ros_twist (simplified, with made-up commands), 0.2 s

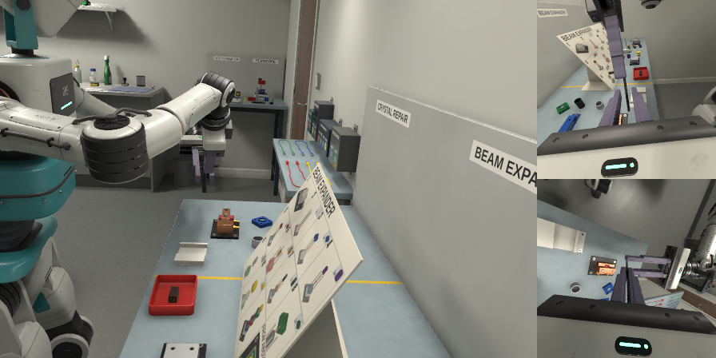R 477 -24 194, 0 58 -82, 0 82 58, 4. L 470 9 156, 0 -93 -36, -100 1 -1, 24. Base. Camera 390 -1026 497, 23 92 -31, 97 -22 6

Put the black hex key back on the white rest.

right_twist: {linear: {x: 0.000, y: 0.000, z: 0.000}, angular: {x: 0.00, y: 0.00, z: 0.00}}
right_gripper: {position: 0.000}
left_twist: {linear: {x: -0.001, y: 0.075, z: 0.023}, angular: {x: 0.04, y: 0.03, z: 0.00}}
left_gripper: {position: 0.024}
cmd_vel: {linear: {x: 0.000, y: 0.000}, angular: {z: 0.00}}
